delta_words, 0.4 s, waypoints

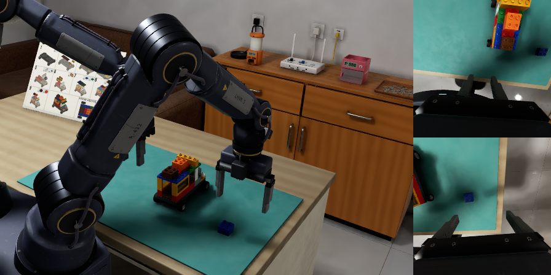R 111 581 883, -1 100 0, 87 1 -50, 110. L -164 541 990, 1 100 0, 87 0 -50, 40. Base. Camera 719, 2 43 90, 100 -5 0

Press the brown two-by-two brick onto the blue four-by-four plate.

R right 0 tipaway 0 L right 0 tipaway 0 open 57 B500500500
